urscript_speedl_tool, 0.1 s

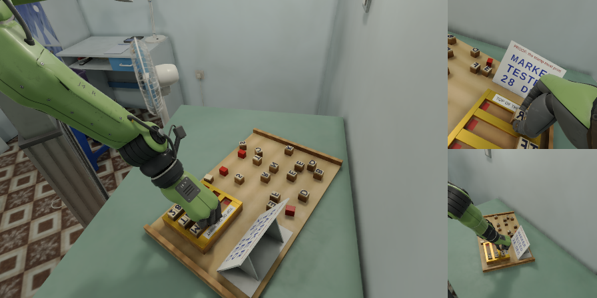R -76 479 337, 4 99 15, 77 7 -63, 9, tips 16 29 124, 16 60 125, 7 45 63, -10 43 56. Base. Camera 1361, -5 64 76, 100 8 0

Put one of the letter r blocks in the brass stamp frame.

speedl(in_tool([-0.013, -0.007, 0.005, 0.02, -0.05, 0.01]), a=5)
rq_move(255)
set_thumb([0.000, 0.000, 0.000])
set_index([0.000, 0.000, 0.000])
set_middle([0.000, 0.000, 0.000])
set_ring([0.000, 0.000, 0.000])
set_base([0.000, 0.000, 0.00])
